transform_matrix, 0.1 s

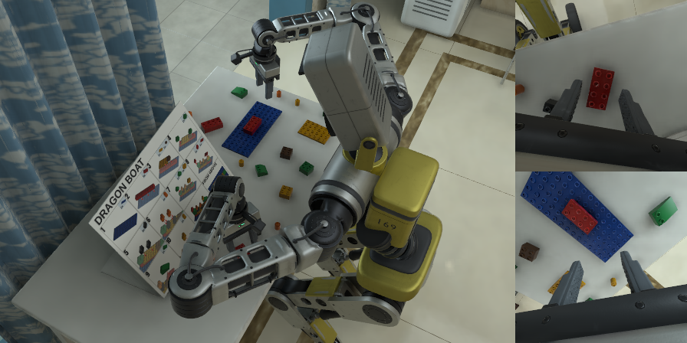R 442 -258 130, 0 0 -100, 81 -58 0, 54. L 243 221 49, -24 13 -96, 47 88 0, 53. Base. Camera -128 811 1274, 30 -54 -79, -88 -48 0
right matrix: 0.585 0.811 0.002 0.442 0.811 -0.585 0.001 -0.258 0.002 0.001 -1.000 0.130; gripper: 0.054
left matrix: -0.848 0.472 -0.241 0.243 0.454 0.882 0.130 0.221 0.274 0.001 -0.962 0.049; gripper: 0.053
base: 0.000 0.000 0.000

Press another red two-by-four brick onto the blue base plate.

right matrix: 0.585 0.811 0.002 0.478 0.811 -0.585 -0.003 -0.225 -0.001 0.003 -1.000 0.111
left matrix: -0.848 0.472 -0.241 0.243 0.454 0.881 0.130 0.221 0.274 0.001 -0.962 0.049
